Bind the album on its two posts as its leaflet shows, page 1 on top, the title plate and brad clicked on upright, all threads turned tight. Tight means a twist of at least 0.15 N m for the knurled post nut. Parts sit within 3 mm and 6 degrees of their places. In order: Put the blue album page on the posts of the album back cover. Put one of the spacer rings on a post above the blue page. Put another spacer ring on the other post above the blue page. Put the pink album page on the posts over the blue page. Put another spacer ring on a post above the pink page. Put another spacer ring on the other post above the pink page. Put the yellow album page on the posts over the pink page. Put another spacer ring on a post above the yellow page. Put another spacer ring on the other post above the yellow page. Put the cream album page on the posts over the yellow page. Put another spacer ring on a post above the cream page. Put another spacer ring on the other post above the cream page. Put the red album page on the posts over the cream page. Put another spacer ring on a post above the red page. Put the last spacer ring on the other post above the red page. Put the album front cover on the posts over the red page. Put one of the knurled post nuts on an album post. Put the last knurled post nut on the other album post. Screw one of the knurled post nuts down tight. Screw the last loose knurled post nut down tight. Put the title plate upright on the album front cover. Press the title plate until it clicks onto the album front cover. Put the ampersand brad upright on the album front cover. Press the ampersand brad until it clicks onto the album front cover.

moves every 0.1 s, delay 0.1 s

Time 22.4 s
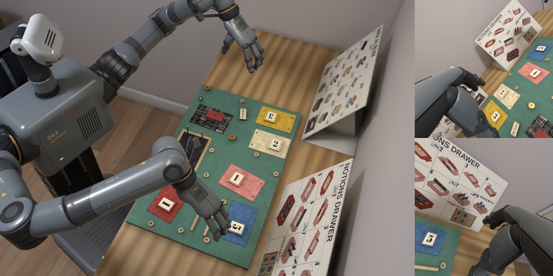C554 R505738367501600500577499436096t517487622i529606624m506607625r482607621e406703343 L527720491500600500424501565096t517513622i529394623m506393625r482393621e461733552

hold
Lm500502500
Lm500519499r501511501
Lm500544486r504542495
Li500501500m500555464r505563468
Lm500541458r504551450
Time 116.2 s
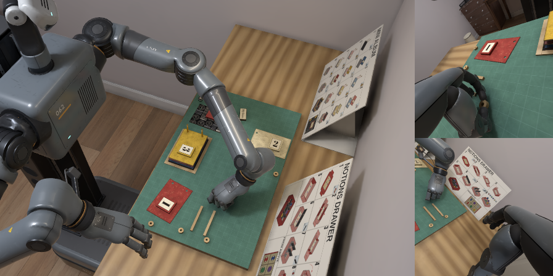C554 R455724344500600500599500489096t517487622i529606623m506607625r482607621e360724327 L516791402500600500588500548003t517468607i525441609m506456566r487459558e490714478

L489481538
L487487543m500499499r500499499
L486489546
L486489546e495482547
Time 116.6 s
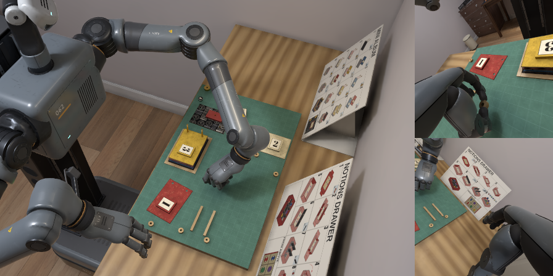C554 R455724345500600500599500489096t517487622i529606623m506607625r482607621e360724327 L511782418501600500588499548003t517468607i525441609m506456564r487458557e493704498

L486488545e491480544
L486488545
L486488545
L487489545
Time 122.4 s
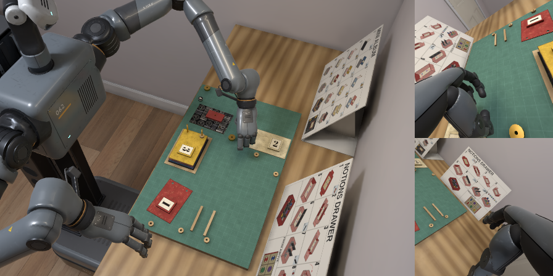C554 R455724345500600500599500489096t517487622i529606623m506607625r482607621e360724327 L533782453499600500484500599012t517473608i526434609m506456575r487460567e480691537

L521505492500479498500e508483477
L516504495500484499500e507482475
L516503496500485499500e506481473
L515505497500486499500e505491481
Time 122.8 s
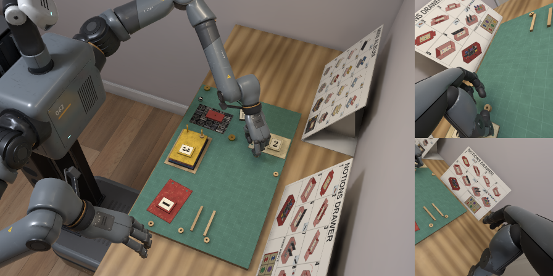C554 R455724345500600500599500489096t517487622i529606623m506607625r482607621e360724327 L543785450499600500453500588012t517473608i526434609m506456575r487460567e484684527

L509510497500488500500e504509497
L506513498500489500500e503524510
L505509501499493499500e501522513
L503503501499497499500e500510507
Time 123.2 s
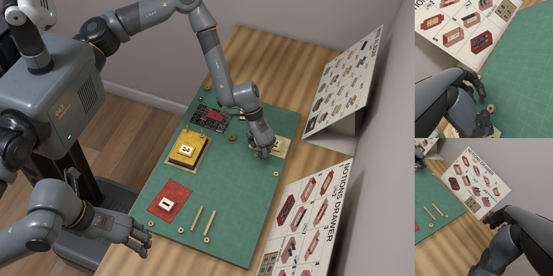C554 R455724344500600500599500489096t517487622i529606623m506607625r482607621e360724327 L547789449500600501438499579012t517473608i526434609m506456575r487460567e486686523

Le500503502
L500499499500500500500
hold
hold
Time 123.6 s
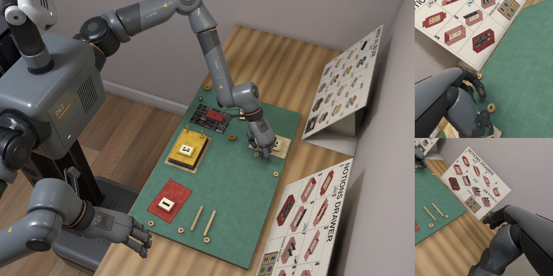C554 R455724344500600500599500489096t517487622i529606623m506607625r482607621e360724327 L547789449500600500437500578012t517473608i526434609m506456575r487460567e486689525

L499505501
L498509501
L499511500
L499511500
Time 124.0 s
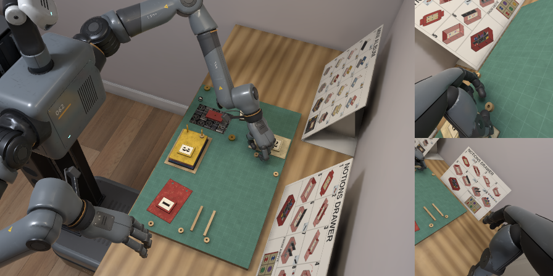C554 R455724345500600500599500489096t517487622i529606623m506607625r482607621e360724327 L547792449500600500437500578012t517473608i526434609m506456575r487460567e486690525

L499510499
L500508500
hold
hold
